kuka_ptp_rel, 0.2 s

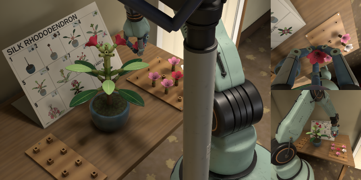R joints 25 37 92 -5 44 132, 490 -254 146, -1 -10 -99, -89 -46 6, 6, tips 0 -10 146, 10 6 146, -10 5 146. Torso joints 309. Base. Camera -293 659 1016, 49 -56 -66, -75 -66 0

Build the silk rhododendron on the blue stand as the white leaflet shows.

PTP_REL {A1 -6.14, A2 -1.46, A3 -3.15, A4 -5.00, A5 4.29, A6 -0.81}
GRIP(0.0)
